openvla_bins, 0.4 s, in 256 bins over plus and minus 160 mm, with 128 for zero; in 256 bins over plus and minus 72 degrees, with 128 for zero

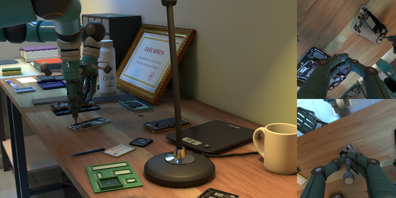R -223 28 1233, 3 97 25, -15 -24 96, 4, tips 0 -11 145, 12 10 146, -12 11 146. L -222 3 1385, -17 98 0, -34 -6 -94, 0, tips 0 5 145, 12 -3 147, -12 -5 146. Base. Camera 391, -2 -97 -25

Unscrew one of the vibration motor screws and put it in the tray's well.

128 127 129 128 114 124 0 128 128 128 128 128 128 128 128 128 128 128 128 128 128 128 0 128 128 128 128 128 128 128 128 128 128 128 128
